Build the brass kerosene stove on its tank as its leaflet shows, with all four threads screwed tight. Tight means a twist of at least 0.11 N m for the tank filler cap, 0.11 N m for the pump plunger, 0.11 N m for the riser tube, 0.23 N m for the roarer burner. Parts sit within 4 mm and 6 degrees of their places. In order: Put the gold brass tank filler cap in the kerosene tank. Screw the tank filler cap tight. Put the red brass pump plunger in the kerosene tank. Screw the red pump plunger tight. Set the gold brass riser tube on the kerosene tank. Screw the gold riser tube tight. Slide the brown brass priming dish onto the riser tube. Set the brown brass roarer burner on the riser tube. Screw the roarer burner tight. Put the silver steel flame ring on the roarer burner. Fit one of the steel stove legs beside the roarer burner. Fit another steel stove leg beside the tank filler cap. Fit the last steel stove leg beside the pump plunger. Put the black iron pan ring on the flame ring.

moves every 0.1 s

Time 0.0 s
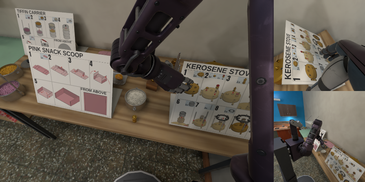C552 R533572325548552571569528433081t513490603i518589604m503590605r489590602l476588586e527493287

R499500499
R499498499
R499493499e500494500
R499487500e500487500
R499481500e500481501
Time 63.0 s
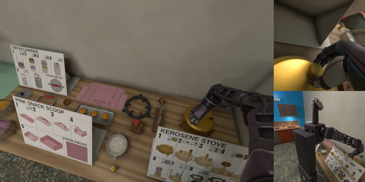C552 R581665328500600500415500447024t513521605i520558605m506558606r491534555l482533550e589580292

R499499499500556500500t501511497l501500498
R499499499500559500500t502511497i499494498m499494498
R499498499500559500500t501512497m500494498r500500498l501500498
R499498500501559500500i499493499r500500498e526483467
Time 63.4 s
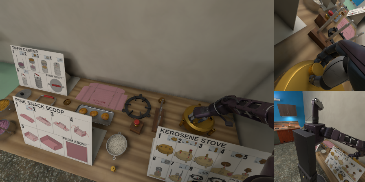C552 R581665328500600499403501524022t513523604i520557605m505557605r492534552l483533547e603574279

R499498500501559500500t501513497i499492499m500493498r500500498l500500498
R499498500501559500500t501513496r500500498l500500498
R499498501501559500500
R499498501501556500500t501510497i499494498m500495498e501491502
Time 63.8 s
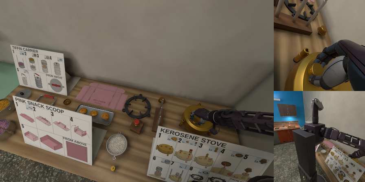C552 R581665328500600500453500588021t513523604i520556605m505556605r492534550l482533545e608567273

R500499500500542500500t500504499i500498499m500499499
R500499499499526499500t501500500i500502500m500502500r500500501l500500501
R500499499500506499500t500498500i500504500m500504500
R499499500501488500500t500496500i500505500m500505500
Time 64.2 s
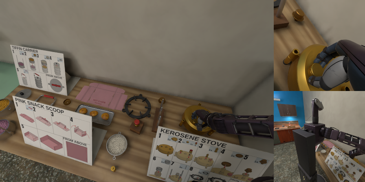C552 R581665327500600500492500600025t513521604i520558605m505558605r492533550l482533546e608567273

R499499501501467500500t500495500i500505500m500505500r500500502l500500501
R499499500500451500500i500503500r500501503l500500502
R500500499500442500500t500498500i500501500l500500503
R500500498500441500500r500501503
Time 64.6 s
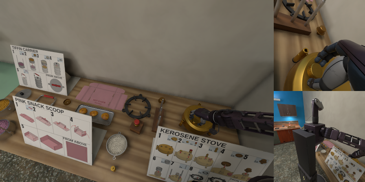C552 R581665328500600500436500577034t513516604i520563605m505563605r492534553l482533548e608569272

R499500499500442500500r500500502
R498499500500442500500l500500501
R498499500499442500500
R499500499499442499500
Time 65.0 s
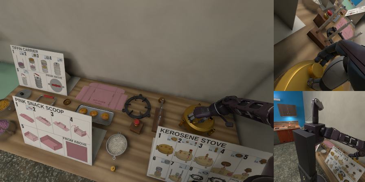C552 R581665327500600500400500505034t513516604i520563605m505563605r492534555l482533549e601575282

R499499500500442499500l501500501
R498499500500444500500t500505500i500495500m500496500
R498499500499457500500
R498499500499474499500i500495500m500496500
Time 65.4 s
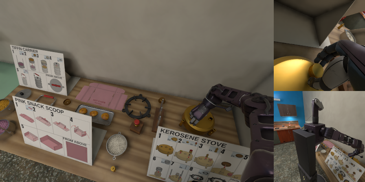C552 R581665327499600500423499437028t513519604i520559605m505560605r492534555l482533550e588581294

R499499499500494499500t500504500i500495500m500496500
R499500498500512500500m500496500
R500500498500533500500t500499500i500499500m500501500e520493485
R499500499500548500500t501505499i499498499m500499499l500500499
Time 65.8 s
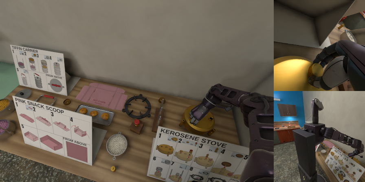C552 R581665327500600500415500447024t512521605i521556606m505557605r492534555l482533550e590580292

R499499500500556500500t502512497i499495498m500496498r500500498l500500498
R499498499500559500500t501515496i499493498m500493498
R499498499501560500500t501513496i499493498r500500498l501500498
R499498500501559500500i498492498m500493498r500500498l501500498
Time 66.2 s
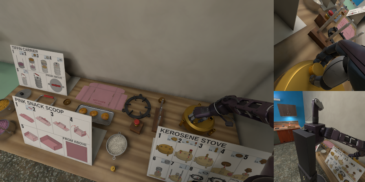C552 R581665327500600500403500525021t512523604i521556605m505557605r492534553l482533548e603574279

R499498500501559500500r500500498
R499498500500559500500r500500498l500500498
R499498501501558500500t502513497i499492498r500500498l500500498
R499497501501556500500t501510498i499494499m500495499e501490502
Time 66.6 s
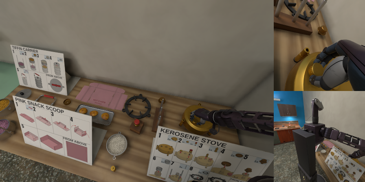C552 R581665328500600500453500588021t512523604i520556605m505557605r492534551l483533546e608567273

R500498500500542500500t500504500i500498500m500499500r500500501l500500501
R500499499499526499500t500501499i500502500m500502500
R500499499500513499500t500498500i500504500m500504500
Rt500496500i500505500m500505500
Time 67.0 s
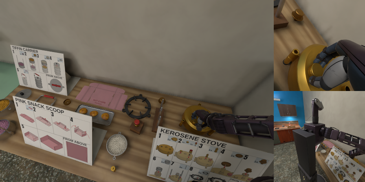C552 R581665327500600500495500600025t512521604i520558605m505558605r492534552l482533547e608567273

Rt500497500
Rm500502500
Rt500498500r500500502l500500501
Rt501498500i499501500
R498499501m500501500l500500501
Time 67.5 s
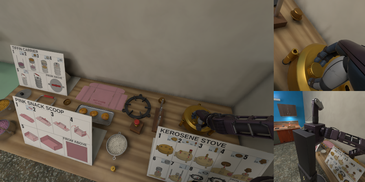C552 R581665327500600500496500600032t512517604i520562605m505562605r492534553l482533547e608567273

Ri500501500r500500502l500500501
Rl500500501
Rl500500501
Rl500500501
Rl500500501
R499500500500496500500
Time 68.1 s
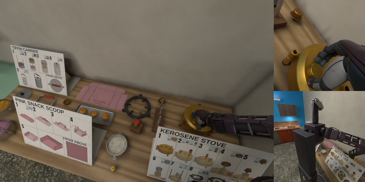C552 R581665328500600500496500600034t513517604i520563606m505563605r492534555l482533549e608567273

R499500500500489500500
R499499500500475500500
R499499500501458500500
R499499500501447500500
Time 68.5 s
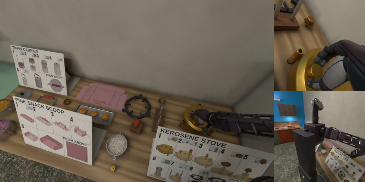C552 R581665328500600500462500593034t513517604i520563606m505563605r492534555l482533550e609567272

R500500499500443500500
R500499499499442500500
R499499499499442500500
R498499500500442500500
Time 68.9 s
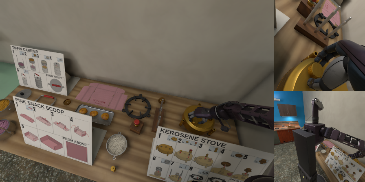C552 R581665328500600500407500536034t513516604i520563606m505563605r492534555l482533550e604573277

R498500500500442500500e469515538
R498499501500442500500
R498499501500442500500
R498499500499451500500t500505500i500494500m500495500
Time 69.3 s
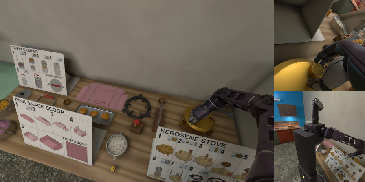C552 R581665327500600501410500456034t513516604i520563606m505563605r492534555l482533550e591578291

R498499500499465499500
R498499500500484499500i500494500m500495500
R498499499500503500500t500504500i500496500m500495500
R499500499500523500500i500499500m500499500
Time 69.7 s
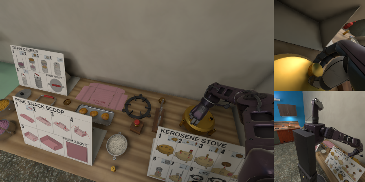C552 R581665328500600500426500433024t513521604i520557606m505558605r492534555l482533550e586580295

R499500499500541499500t500504499i499497499m500498499
R499500499500553499500t501509497i499494498m500496498r500500498l501500498
R499499499501558500500t502514496i498491497m500494497
R499498500501559500500m500494498r500500497
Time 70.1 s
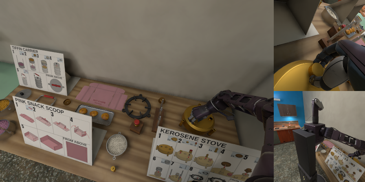C552 R581665328501600500400501493021t512523604i520556605m505557605r492534554l482533548e598576285

R499498500501560500500i498491498m500494498l500500498e529482465
R499498500501559501500r500500498
R499498500501559501500i499491498r500500498l500500498
R498498501500559500500r500500498l500501498
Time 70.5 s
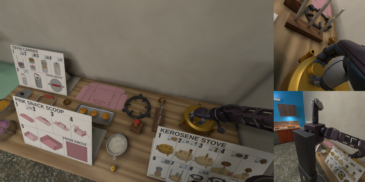C552 R581665328500600500428500569021t513523604i520556605m505556604r492534551l482533546e608570273

R498498501500559500500
R499498500501550500500t501507498i499496499m500497499
R499498500501535499500t500501500i500501500m500501500r500500501l500499501
R499499500500515499500t500498500i500503500m500503500l500499501
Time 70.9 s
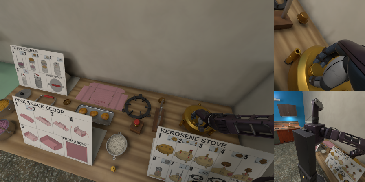C552 R581665328500600500489500599022t512521604i521556606m505556605r492534550l482534545e608567273

R499499500500496500500t501497500i500505500m500505500
R499499500500478500500t501496500i500505500m500505500
R499499500500461500500m500503500
R499499500500451500500i499503500r500500501l500500501
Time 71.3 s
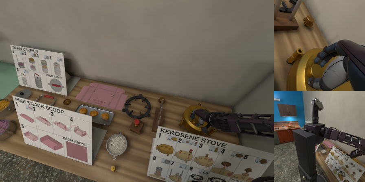C552 R581665328500600500464500593032t513517604i521561606m505561605r492534551l482533546e608567273

R500500499500448500500m500501500r500500502l500500502
R500500499500447500500l500500503
R499499499500447500500m500501501r500500502l500500503
R498499499500448500500
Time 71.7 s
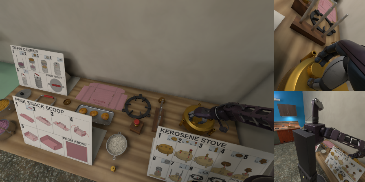C552 R581665328500600500410500544034t513516604i520563606m505562605r492534553l482533549e605572276

R498500500500448500500r499500502
R498500500499447500500
R498499500499447500500
R498499500500450500500i500499500
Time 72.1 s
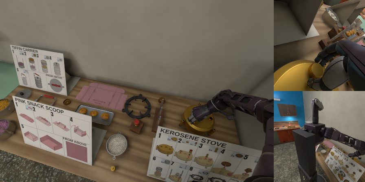C552 R581665328500600500404500471034t513516604i520563606m505563606r491533555l482533550e595578288

R498499500500454499500
R498500499500459499500t500505500i500495500m500495500r500500501e470502526
R498499499500468499500i500494500e475496524
R499499500500476499500i500494500m500494500
